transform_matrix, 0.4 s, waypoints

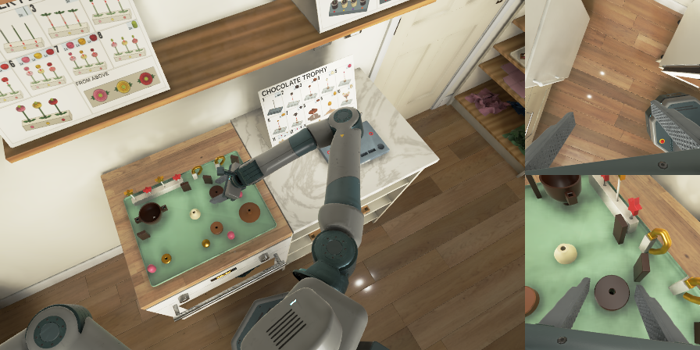R 563 -332 903, 54 22 -81, 38 -93 0, 76. L 560 554 1071, 0 0 -100, 0 -100 0, 128. Base. Camera 119 8 2063, 25 -38 -89, -85 -52 -2
right matrix: 0.751 0.375 0.543 0.563 0.303 -0.927 0.221 -0.332 0.586 -0.002 -0.810 0.903; gripper: 0.076
left matrix: 1.000 -0.001 -0.002 0.560 -0.001 -1.000 0.001 0.554 -0.002 -0.001 -1.000 1.071; gripper: 0.128
base: 0.000 0.000 0.000

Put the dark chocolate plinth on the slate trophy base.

right matrix: 0.749 0.376 0.545 0.563 0.306 -0.927 0.220 -0.331 0.588 0.002 -0.809 0.895
left matrix: 1.000 -0.001 -0.001 0.560 -0.001 -1.000 0.000 0.554 -0.001 0.000 -1.000 1.071
